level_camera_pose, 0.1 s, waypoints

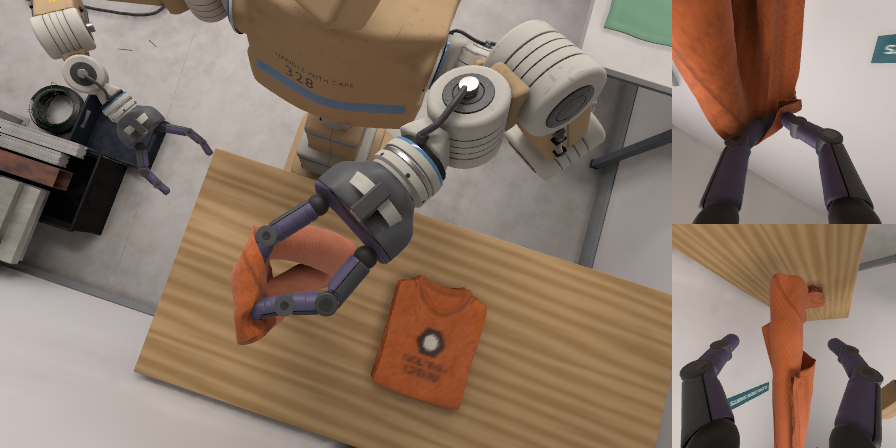R -320 784 197, 58 54 -61, 72 1 69, 106, tips 0 -62 146, 0 61 146. L -60 316 -33, -75 0 -67, 67 0 -75, 0, tips 0 3 146, 0 -10 148. Base. Camera 1216, 0 99 10, 100 0 0
R420696299558554439572501569106t500500500i500500500 L485579242425500433567500425000t500500500i500500500 B500500500

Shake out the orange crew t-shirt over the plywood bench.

R420696299557554438573501569106i500501500 Lt500471480i500546465 B501500499
